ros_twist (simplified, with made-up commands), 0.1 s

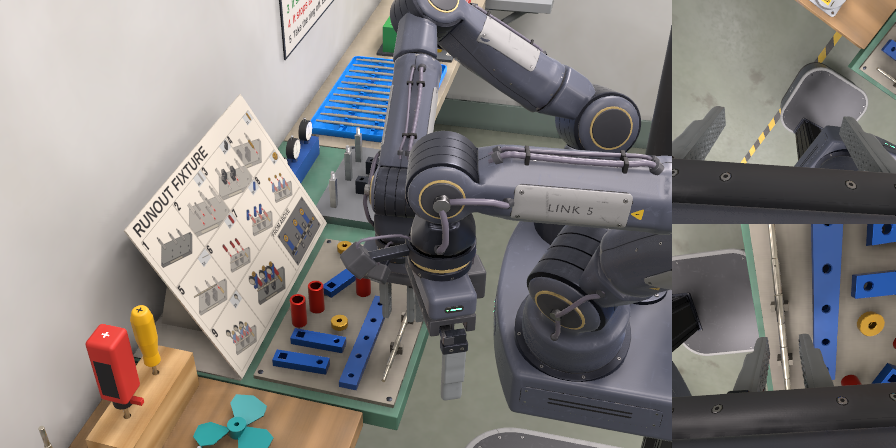R 320 113 874, 0 0 -100, 100 -3 0, 28. L 210 415 1110, 0 0 -100, 42 -91 0, 110. Base. Camera 102 1078 1775, 25 -76 -59, -96 -28 -4

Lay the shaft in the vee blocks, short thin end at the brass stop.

right_twist: {linear: {x: -0.008, y: -0.004, z: -0.063}, angular: {x: 0.00, y: 0.00, z: 0.00}}
right_gripper: {position: 0.028}
left_twist: {linear: {x: 0.000, y: 0.000, z: 0.000}, angular: {x: 0.00, y: 0.00, z: 0.00}}
left_gripper: {position: 0.110}
cmd_vel: {linear: {x: 0.000, y: 0.000}, angular: {z: 0.00}}
